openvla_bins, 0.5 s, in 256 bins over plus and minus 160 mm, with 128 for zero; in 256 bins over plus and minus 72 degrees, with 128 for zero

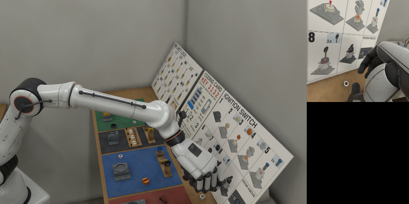R 163 286 1002, 8 87 48, 82 22 -53, 15, tips 25 41 154, 24 93 157, 9 62 105, -14 57 94, -30 55 85. Base. Camera 800, -1 -87 -49

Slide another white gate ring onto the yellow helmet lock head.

128 145 138 128 133 135 28 128 128 128 128 128 128 128 128 128 128 128 128 128 128 128 128 128 128
